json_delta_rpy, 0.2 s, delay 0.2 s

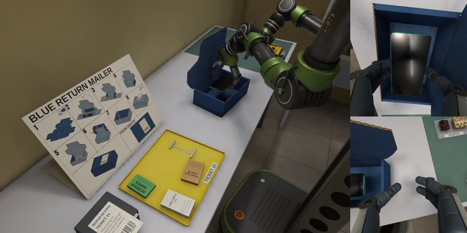R 443 -228 155, 42 -3 -91, 7 -100 6, 30, tips 0 -24 145, 12 23 146, -12 23 146. L 446 -27 100, -2 0 -100, 100 3 -2, 65, tips 0 41 145, 12 -42 146, -12 -42 147. Base. Camera 35 778 667, 49 -57 -66, -75 -66 1

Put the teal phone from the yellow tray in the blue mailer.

{"right": {"grip": 0.23}, "left": {"position": {"x": -0.4, "y": 0.6, "z": -19.8}, "rotation": {"roll": -0.1, "pitch": -0.1, "yaw": 0.0}, "grip": 0.40}}
